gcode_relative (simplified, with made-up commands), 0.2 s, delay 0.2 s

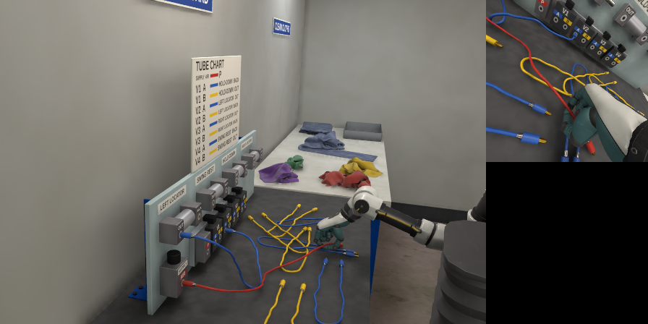R 483 -267 860, 0 7 -100, 100 4 0, 0, tips 17 39 105, 20 47 107, 7 45 63, -10 42 56, -22 42 51. Base. Camera 189 1030 1510, 41 -87 -26, -90 -43 3

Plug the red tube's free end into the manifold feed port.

G91 G1 X9.5 Y-16.1 Z-5.8 A0.0 B0.1 C5.7 S0.2
